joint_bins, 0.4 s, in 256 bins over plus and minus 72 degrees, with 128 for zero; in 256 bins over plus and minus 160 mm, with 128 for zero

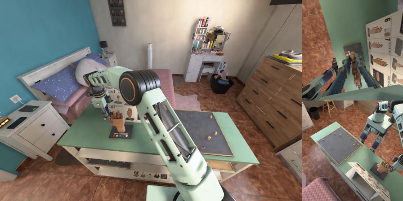R joints -39 49 17 64 -14 69 -38, 448 470 1011, 0 0 -100, 100 8 0, 17. Torso joints 398. Base. Camera 4 142 1543, 76 6 -65, 8 -100 0

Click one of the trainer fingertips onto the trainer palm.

128 129 128 130 128 125 128 0 128 128 128 128
